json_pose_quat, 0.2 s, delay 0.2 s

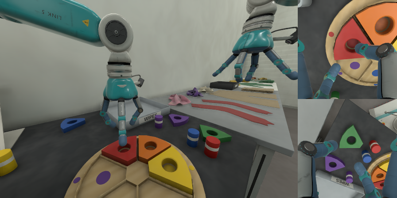R 472 -330 222, 0 0 -100, -38 92 0, 40, tips 0 -28 123, 92 0 112, 0 25 123, -92 0 112. L 430 51 101, 1 2 -100, 18 -98 -1, 36, tips 0 24 123, 92 0 112, 0 -25 123, -94 0 110. Base. Camera 171 -6 242, 96 -6 -27, -7 -100 0
{"right": {"position": [0.472, -0.330, 0.222], "rotation": [0.001, 0.194, -0.981, 0.001], "gripper": 0.040, "thumb": [0.000, -0.028, 0.123], "index": [0.092, 0.000, 0.112], "middle": [0.000, 0.025, 0.123], "ring": [-0.092, 0.000, 0.112]}, "left": {"position": [0.430, 0.051, 0.101], "rotation": [0.008, -0.996, -0.092, -0.007], "gripper": 0.036, "thumb": [0.000, 0.024, 0.123], "index": [0.092, 0.000, 0.112], "middle": [0.000, -0.025, 0.123], "ring": [-0.094, 0.000, 0.110]}, "base": [0.000, 0.000, 0.000]}

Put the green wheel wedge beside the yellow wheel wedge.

{"right": {"position": [0.485, -0.312, 0.180], "rotation": [0.003, 0.257, -0.966, 0.001], "gripper": 0.028, "thumb": [0.000, -0.025, 0.123], "index": [0.097, 0.000, 0.108], "middle": [0.000, 0.026, 0.123], "ring": [-0.097, 0.000, 0.108]}, "left": {"position": [0.471, 0.124, 0.102], "rotation": [0.007, -0.991, -0.135, -0.005], "thumb": [0.000, 0.025, 0.123], "index": [0.096, 0.000, 0.108], "ring": [-0.097, 0.000, 0.108]}}
